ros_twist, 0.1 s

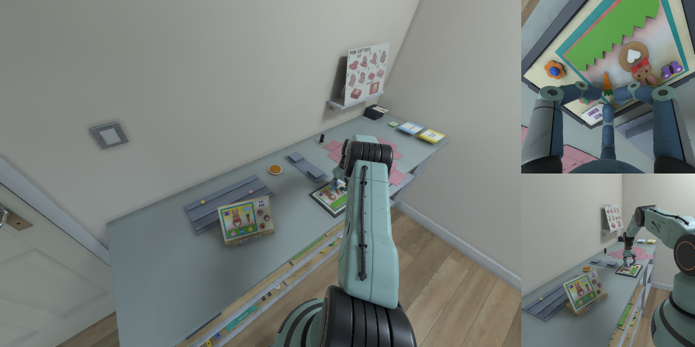R 382 -546 26, -1 0 -100, 92 38 -1, 21, tips 0 -19 133, 16 9 133, -16 9 133. Base. Camera 38 164 769, 61 -41 -68, -56 -83 0

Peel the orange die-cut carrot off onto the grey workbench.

twist: {linear: {x: 0.001, y: -0.001, z: -0.047}, angular: {x: 0.00, y: 0.00, z: 0.00}}
gripper: {position: 0.021}
thumb: {thumb_x: 0.000, thumb_y: 0.000, thumb_z: 0.000}
index: {index_x: 0.000, index_y: 0.000, index_z: 0.000}
middle: {middle_x: 0.000, middle_y: 0.000, middle_z: 0.000}
cmd_vel: {linear: {x: 0.000, y: 0.000}, angular: {z: 0.00}}
